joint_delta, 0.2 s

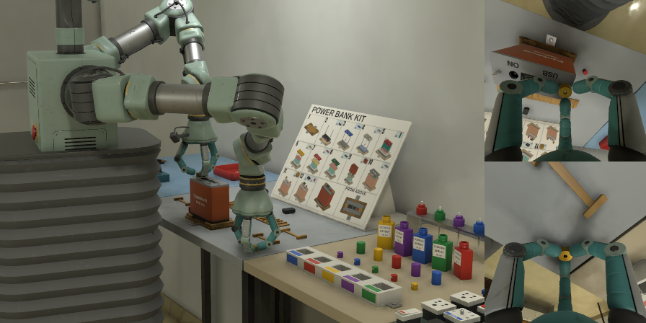R joints 96 46 -127 122 -125 72 -53, 391 -233 1, 0 0 -100, 39 -92 0, 14, tips 0 -15 131, 13 7 131, -13 7 131. L joints 119 18 -130 129 -100 59 -127, 360 88 116, 0 0 -100, -86 51 0, 24, tips 0 21 132, 17 -10 132, -17 -10 131. Torso joints 347. Base. Camera -220 -1910 577, 32 92 -20, 94 -33 -1

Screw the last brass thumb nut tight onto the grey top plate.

R500500500500500500500486t500506497i491495494m509495494 L479514526497483537856502t500500500i500500500m499500500
